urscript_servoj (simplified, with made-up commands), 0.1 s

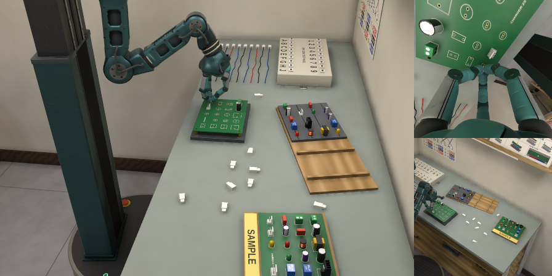R joints -7 -12 135 -9 -92 -165, 316 20 52, -14 3 -99, -97 17 14, 2, tips 0 -8 152, 9 5 152, -8 5 152. Torso joints 686. Base. Camera 357 -1232 715, -4 84 -55, 100 2 -4
servoj([-0.1265, -0.2148, 2.3546, -0.1539, -1.6020, -2.8855])
rq_move(252)
set_thumb([0.000, -0.008, 0.152])
set_index([0.009, 0.005, 0.152])
set_middle([-0.008, 0.005, 0.152])
set_torso([0.686])
set_base([0.000, 0.000, 0.0000])

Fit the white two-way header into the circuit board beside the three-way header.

servoj([-0.1266, -0.2126, 2.3612, -0.1540, -1.6105, -2.8868])
rq_move(255)
set_thumb([0.000, 0.005, 0.145])
set_index([-0.008, -0.003, 0.141])
set_middle([0.009, -0.003, 0.141])
set_base([0.000, 0.000, -0.0003])
